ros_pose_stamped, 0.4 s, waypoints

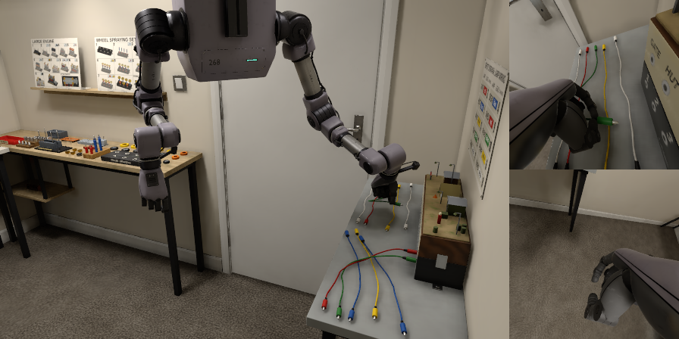R 89 -281 137, -49 -4 -87, 87 1 -49, 10, tips 15 29 108, 22 64 109, 5 44 74, -11 40 66, -27 38 60. L 265 515 44, 25 6 -97, 91 -36 21, 0, tips 14 -38 108, 21 -52 109, 5 -45 63, -12 -43 56, -28 -40 51. Base. Camera 1173 -399 646, -86 36 -35, 39 92 -3
right_pose: {position: {x: 0.0893, y: -0.2815, z: 0.1367}, orientation: {x: -0.677, y: -0.691, z: 0.189, w: 0.166}}
right_gripper: {position: 0.0099}
right_thumb: {thumb_x: 0.0154, thumb_y: 0.0288, thumb_z: 0.1082}
right_index: {index_x: 0.0224, index_y: 0.0639, index_z: 0.1095}
right_middle: {middle_x: 0.0050, middle_y: 0.0436, middle_z: 0.0740}
right_ring: {ring_x: -0.0113, ring_y: 0.0404, ring_z: 0.0664}
right_little: {little_x: -0.0271, little_y: 0.0378, little_z: 0.0600}
left_pose: {position: {x: 0.2654, y: 0.5152, z: 0.0440}, orientation: {x: 0.817, y: 0.562, z: 0.121, w: 0.045}}
left_gripper: {position: 0.0000}
left_thumb: {thumb_x: 0.0141, thumb_y: -0.0382, thumb_z: 0.1078}
left_index: {index_x: 0.0213, index_y: -0.0519, index_z: 0.1093}
left_middle: {middle_x: 0.0050, middle_y: -0.0447, middle_z: 0.0628}
left_ring: {ring_x: -0.0118, ring_y: -0.0426, ring_z: 0.0556}
left_little: {little_x: -0.0277, little_y: -0.0399, little_z: 0.0511}
base: {forward: 0.0000, left: 0.0000, turn_left: 0.000}

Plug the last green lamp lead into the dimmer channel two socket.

right_pose: {position: {x: 0.0895, y: -0.2814, z: 0.1366}, orientation: {x: -0.677, y: -0.691, z: 0.189, w: 0.166}}
right_gripper: {position: 0.0100}
right_thumb: {thumb_x: 0.0149, thumb_y: 0.0292, thumb_z: 0.1080}
right_index: {index_x: 0.0223, index_y: 0.0640, index_z: 0.1094}
right_middle: {middle_x: 0.0050, middle_y: 0.0436, middle_z: 0.0738}
right_ring: {ring_x: -0.0113, ring_y: 0.0404, ring_z: 0.0667}
right_little: {little_x: -0.0271, little_y: 0.0378, little_z: 0.0602}
left_pose: {position: {x: 0.2655, y: 0.5153, z: 0.0442}, orientation: {x: 0.818, y: 0.561, z: 0.121, w: 0.045}}
left_gripper: {position: 0.0004}
left_thumb: {thumb_x: 0.0161, thumb_y: -0.0414, thumb_z: 0.1067}
left_index: {index_x: 0.0213, index_y: -0.0479, index_z: 0.1072}
left_middle: {middle_x: 0.0050, middle_y: -0.0447, middle_z: 0.0638}
left_ring: {ring_x: -0.0116, ring_y: -0.0420, ring_z: 0.0561}
left_little: {little_x: -0.0277, little_y: -0.0399, little_z: 0.0521}
base: {forward: 0.0000, left: 0.0001, turn_left: 0.000}
